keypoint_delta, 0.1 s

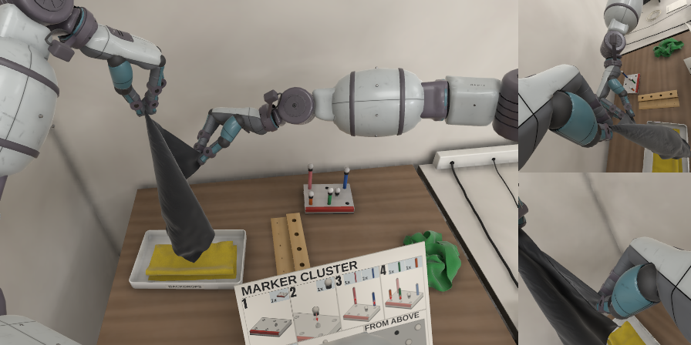R -172 535 676, -66 52 -54, -67 -8 74, 0, tips 20 47 154, 25 64 155, 6 59 154. L -241 365 621, -9 99 9, -83 -2 -56, 0, tips 19 -46 154, 27 -62 155, 6 -58 153. Base. Camera 931, -4 66 75, 100 6 0

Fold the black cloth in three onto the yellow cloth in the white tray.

R503490489506517509507519510t504528489i504481492m501494496 L483508498494499492499500501t505472490i502518493m501505497 B500500500
